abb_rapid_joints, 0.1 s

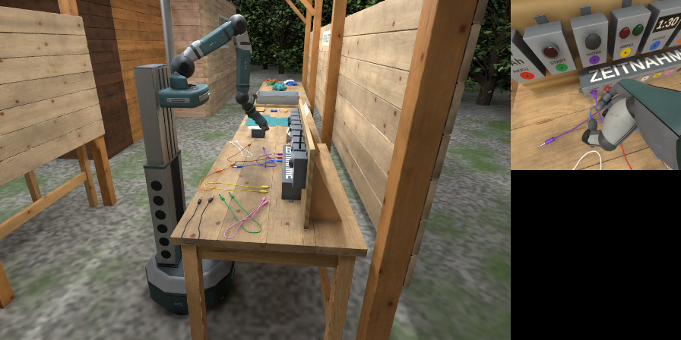R joints -26 50 133 -36 79, 439 223 1039, 4 68 -74, 75 -51 -42, 11, tips 18 28 106, 18 66 108, 6 43 74. Torso joints 915. Base. Camera 552 -1512 1509, -8 92 -39, 100 9 1
MoveAbsJ [-25.8,50.1,132.5,-35.5,78.6], vmax, fine, tool0;
g_MoveTo 11.4;
Set_thumb [17.5,28.2,106.3];
Set_index [17.5,65.8,107.7];
Set_middle [6.3,43.4,74.2];
Set_torso [914.7];
Set_base [0.0,0.0,0.0];

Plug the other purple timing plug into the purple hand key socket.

MoveAbsJ [-31.9,57.4,126.3,-41.7,66.3], vmax, fine, tool0;
g_MoveTo 11.0;
Set_index [17.6,65.3,107.4];
Set_middle [6.3,44.0,74.3];
